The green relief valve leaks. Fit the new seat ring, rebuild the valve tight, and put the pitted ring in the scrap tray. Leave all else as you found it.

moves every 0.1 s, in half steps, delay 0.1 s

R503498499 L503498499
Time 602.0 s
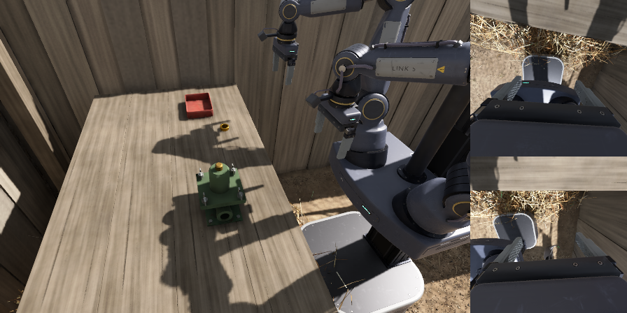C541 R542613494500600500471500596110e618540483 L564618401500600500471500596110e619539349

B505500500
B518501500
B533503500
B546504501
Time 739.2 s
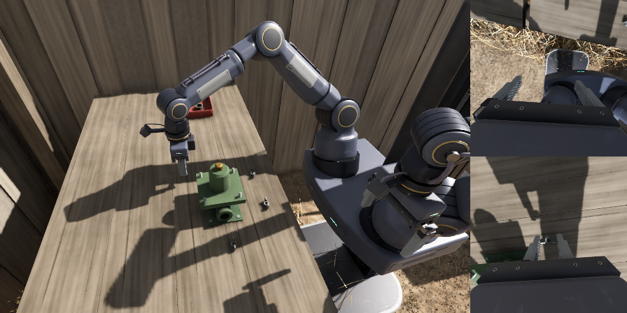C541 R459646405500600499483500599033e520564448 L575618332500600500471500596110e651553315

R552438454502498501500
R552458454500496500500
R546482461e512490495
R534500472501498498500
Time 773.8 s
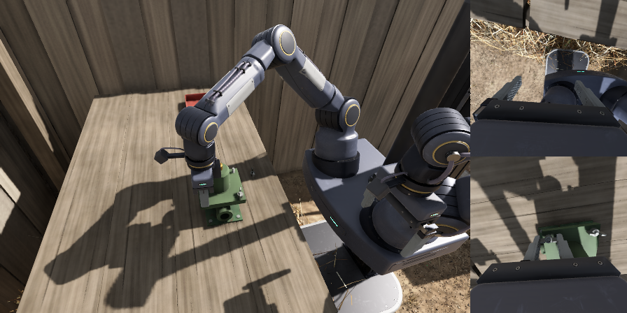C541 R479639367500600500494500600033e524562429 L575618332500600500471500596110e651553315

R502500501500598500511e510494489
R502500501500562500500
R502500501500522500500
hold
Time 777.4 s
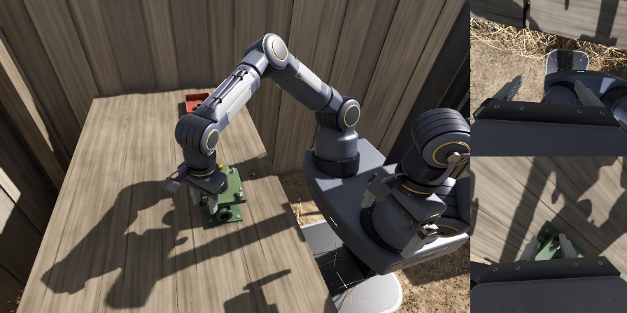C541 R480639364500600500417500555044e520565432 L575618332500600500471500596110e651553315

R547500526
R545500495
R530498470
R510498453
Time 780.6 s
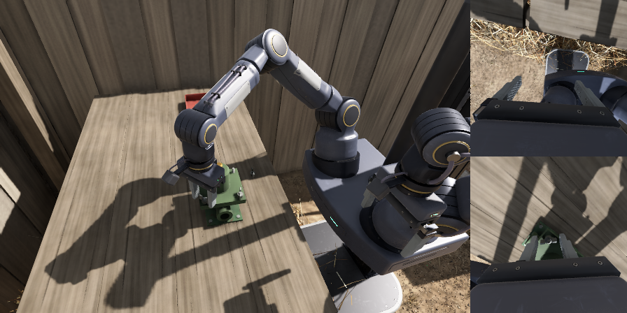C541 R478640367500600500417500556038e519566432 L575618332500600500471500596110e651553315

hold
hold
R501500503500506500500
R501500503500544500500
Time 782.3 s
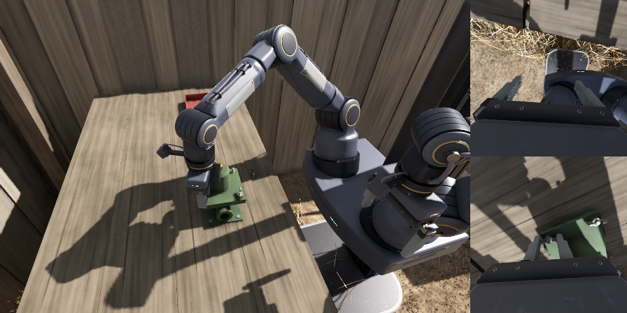C541 R478640367500600500512500599033e524562428 L575618332500600500471500596110e651553315

hold
R501494503
R501476503
R502456501
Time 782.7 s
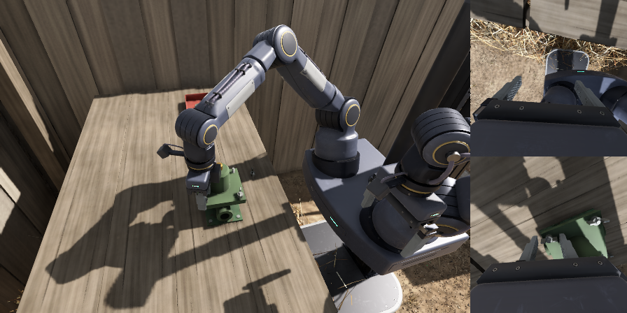C541 R479639367500600500512500599044e524562428 L575618332500600500471500596110e651553315

R502430501
R504408504
R520396523500496500500
R538398546500492500500
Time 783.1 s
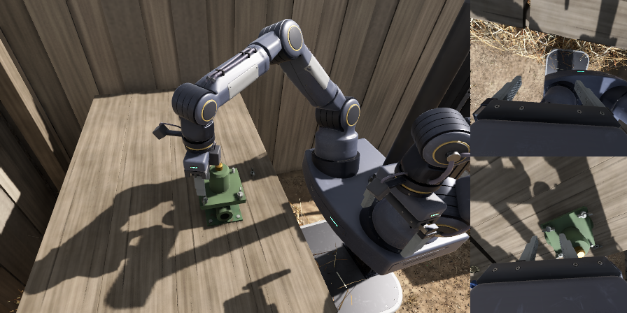C541 R479623368500600500512500599044e527559429 L575618332500600500471500596110e651553315

R559448574500490500500e546454579
R576504594500488500500
R580544600500486500500
R580566596501486498500
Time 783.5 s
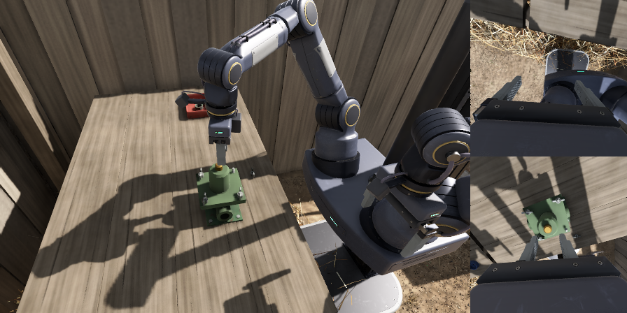C541 R493615385499600499503501600044e538549445 L575618332500600500471500596110e651553315

R572580589501486498500
R565586579501486498500
R556586566500486500500
R544584551500486500500
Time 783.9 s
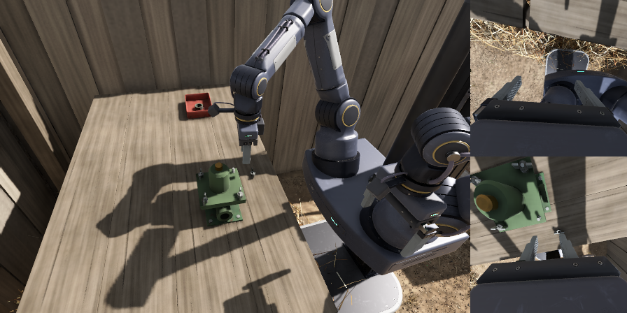C541 R508633403500600500493500600044e550544460 L575618332500600500471500596110e651553315

R530572535501488498500
R517558520501492498500
R508538511
R503520504500498500500
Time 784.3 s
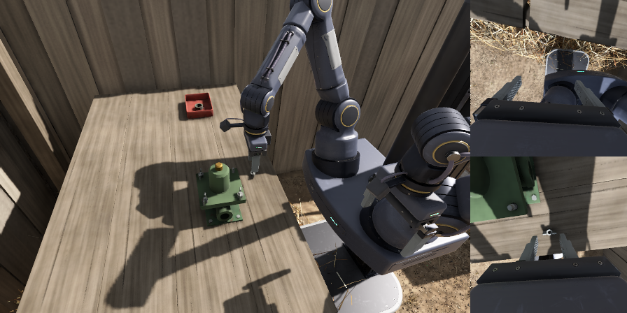C541 R513648410500600500485500599044e551544462 L575618332500600500471500596110e651553315

R500508500
hold
hold
R502520501
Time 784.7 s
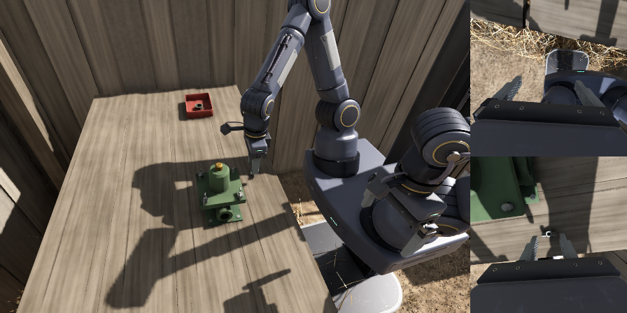C541 R513650410500600500484500599044e549544461 L575618332500600500471500596110e651553315

R502538501
R502534501
R502520501
R502510501
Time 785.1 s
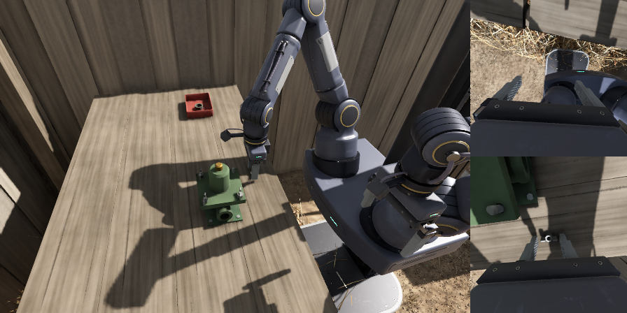C541 R513656410500600500484500599044e545546459 L575618332500600500471500596110e651553315

hold
hold
R502498501500500500474
hold
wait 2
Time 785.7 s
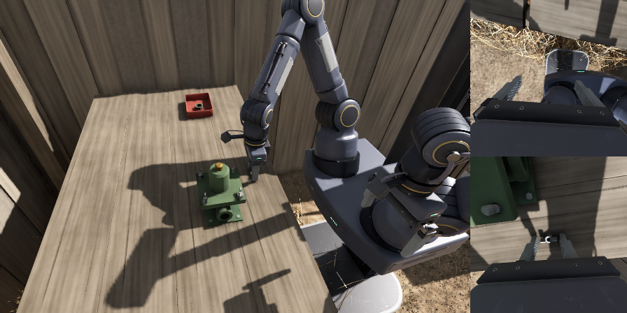C541 R513657410500600500484500599044e545546459 L575618332500600500471500596110e651553315

hold
hold
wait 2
R502488501
R500472500
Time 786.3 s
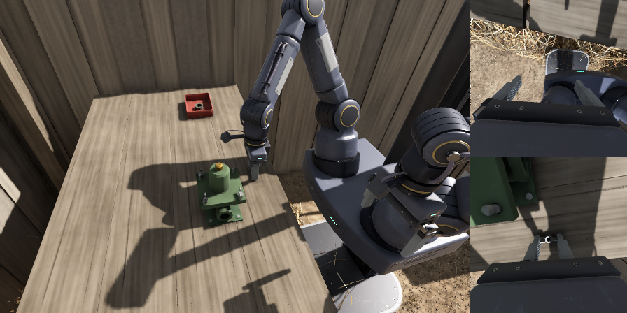C541 R513657410500600500484500599033e545546459 L575618332500600500471500596110e651553315

R492450494
R483430485500498500500
R471424472
R458426463500496500500
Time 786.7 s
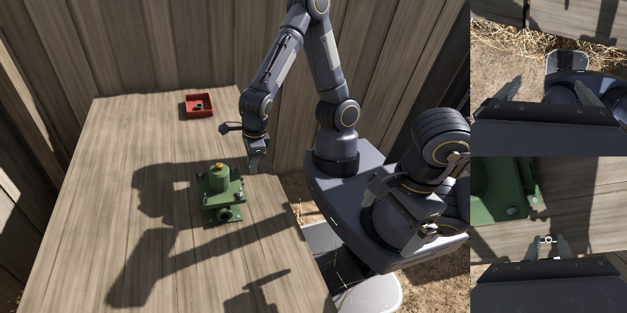C541 R511647408500600500484500599033e549544461 L575618332500600500471500596110e651553315

R453438459
R455454460499496502500
R463478466
R469492473
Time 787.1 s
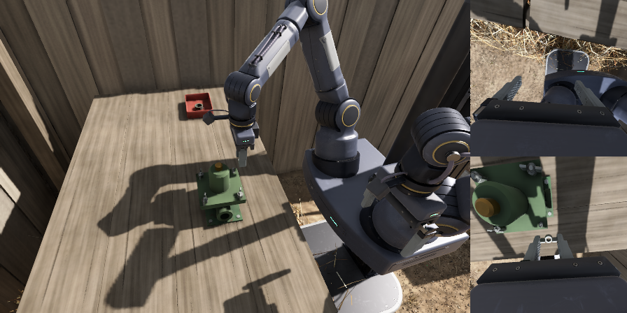C541 R502634400500600500481500598033e546545457 L575618332500600500471500596110e651553315

R484506488
R496512496
R502508501
hold
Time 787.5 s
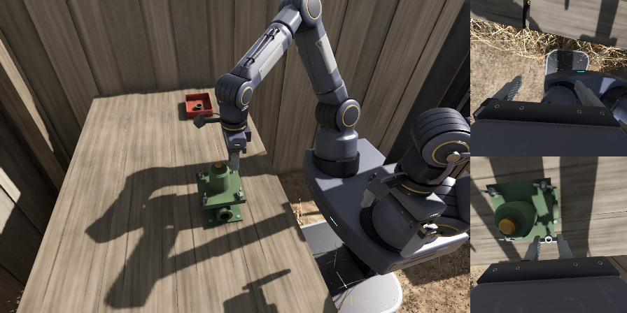C541 R497634396500600500481500598033e542547454 L575618332500600500471500596110e651553315

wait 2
R502500501
R502502501
R502506501
R502506501
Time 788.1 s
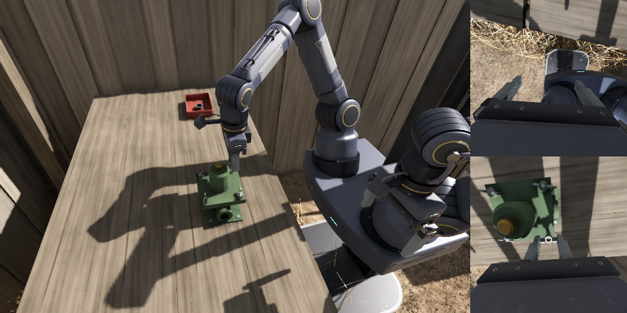C541 R498635396500600500481500598033e542547454 L575618332500600500471500596110e651553315

R502504501
R499502502
R500502500
R503502499
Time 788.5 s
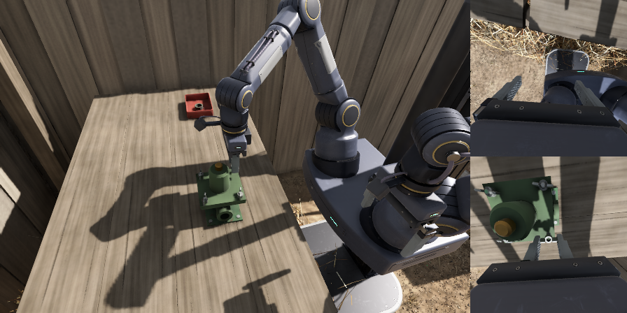C541 R497636396500600500481500598033e541547454 L575618332500600500471500596110e651553315

R504500502
hold
R501500503
R501506503
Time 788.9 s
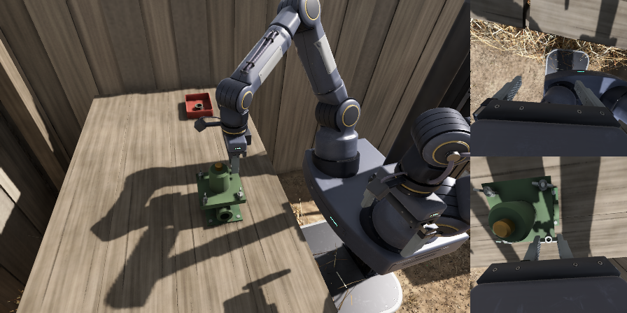C541 R498637396500600500481500598033e541547454 L575618332500600500471500596110e651553315

R502508501
R502508501
R500506500
hold
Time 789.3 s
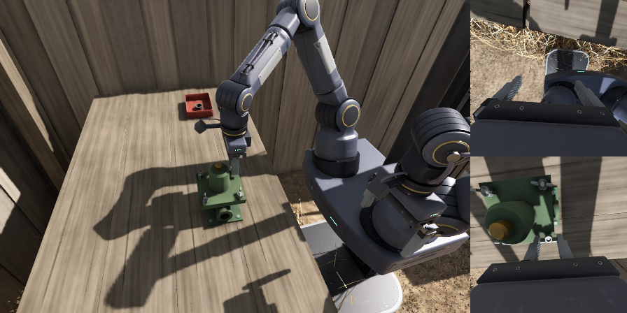C541 R498638396500600500481500598033e541547453 L575618332500600500471500596110e651553315

R502500501
Re494504504
hold
hold
